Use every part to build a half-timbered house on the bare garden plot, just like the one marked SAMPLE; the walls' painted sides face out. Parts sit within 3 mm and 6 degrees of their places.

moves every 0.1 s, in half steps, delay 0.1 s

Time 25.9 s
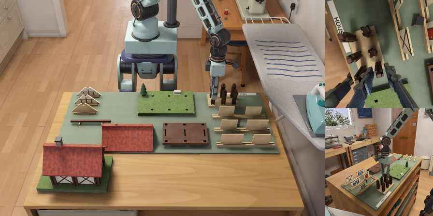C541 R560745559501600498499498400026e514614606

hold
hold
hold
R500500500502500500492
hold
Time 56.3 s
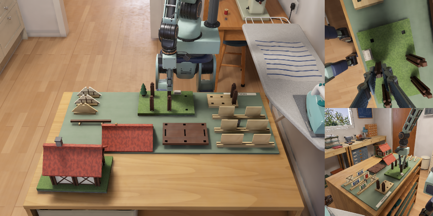C541 R508743570502600497499497400017e521600619

R500502498500500500513
hold
hold
hold
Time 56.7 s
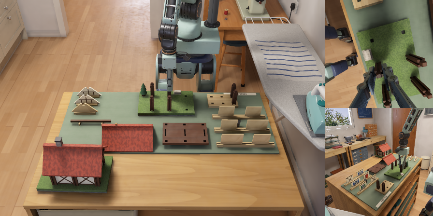C541 R508743570502600498499498400029e521601618

hold
hold
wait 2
R500482500
R500462500
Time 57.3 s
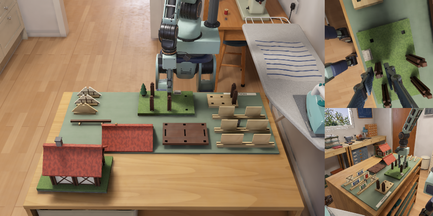C541 R508743570502600498499498400030e521600620

R500442502
R506430500
R534424494
R566432488502500500500
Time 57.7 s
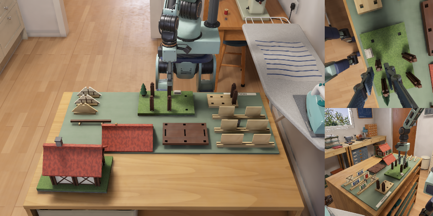C541 R510729570502600497499497400030e527596632

R596466484
R618500480
R624518478
R626518478
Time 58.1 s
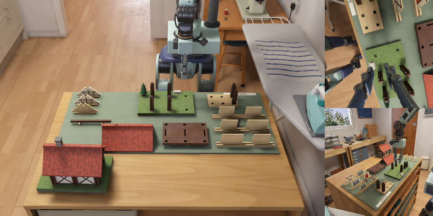C541 R535724566501600498499498400030e532596632

R624516480500502500500
R624516478
R624518478
R624518478
